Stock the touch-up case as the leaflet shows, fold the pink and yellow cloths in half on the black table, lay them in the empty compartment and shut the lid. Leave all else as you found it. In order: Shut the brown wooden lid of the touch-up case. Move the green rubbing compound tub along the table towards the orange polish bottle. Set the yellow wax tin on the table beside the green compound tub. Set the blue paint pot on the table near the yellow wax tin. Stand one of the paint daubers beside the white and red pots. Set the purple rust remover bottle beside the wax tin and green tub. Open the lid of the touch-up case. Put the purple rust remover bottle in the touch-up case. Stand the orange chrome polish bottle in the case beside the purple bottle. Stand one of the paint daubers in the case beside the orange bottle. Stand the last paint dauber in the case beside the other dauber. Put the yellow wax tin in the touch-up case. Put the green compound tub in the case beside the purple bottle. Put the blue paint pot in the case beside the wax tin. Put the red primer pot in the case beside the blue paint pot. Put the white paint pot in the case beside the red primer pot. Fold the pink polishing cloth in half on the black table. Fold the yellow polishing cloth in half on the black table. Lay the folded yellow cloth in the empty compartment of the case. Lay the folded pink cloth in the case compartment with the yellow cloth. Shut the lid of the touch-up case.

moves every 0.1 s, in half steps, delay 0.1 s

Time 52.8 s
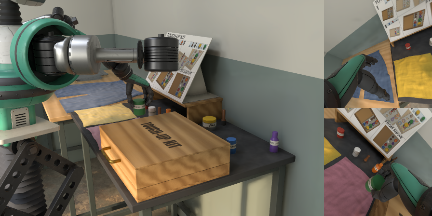C518 R474596552500600500581500558042t515519624i521577625m504576625r488571621l472573609e499533465 L404556634500600500433500425096t515512623i521394624m504394625r487393622l472396602e307530603

R500568500e498522512
R500554500
R500538500
R498520500
hold
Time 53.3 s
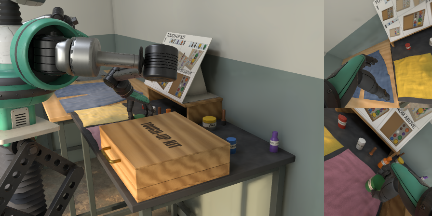C518 R473612552499600500581500558042t515519624i521577625m504576625r488571621l472573609e499539468 L404556634500600500433500425096t515512623i521394624m504394625r487393622l472396602e307530603

hold
hold
R502500500
R502502500
R500504500
R500504500
